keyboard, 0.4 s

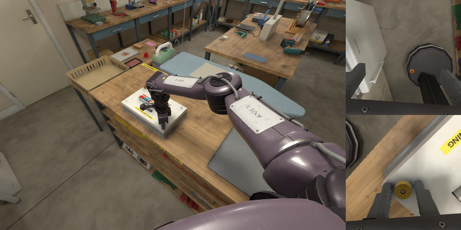R -53 647 498, 0 100 0, -19 0 98, 34. L -511 376 62, 0 100 0, 84 0 55, 110. Base. Head -21 49. Camera 1596, 0 75 66, 100 0 0

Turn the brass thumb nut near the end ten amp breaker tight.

R> e3 x19
